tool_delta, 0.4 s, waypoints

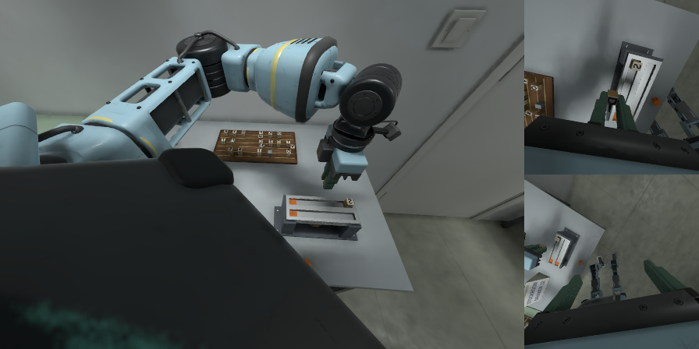R 314 82 -16, 0 100 0, 65 0 -76, 110. L 158 336 253, -1 100 0, -6 0 -100, 17. Base. Head 50 51. Camera 476, 0 78 63, 100 0 0

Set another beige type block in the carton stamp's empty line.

R499500500500500500500 L554562510500500500483 B500500500 E499500
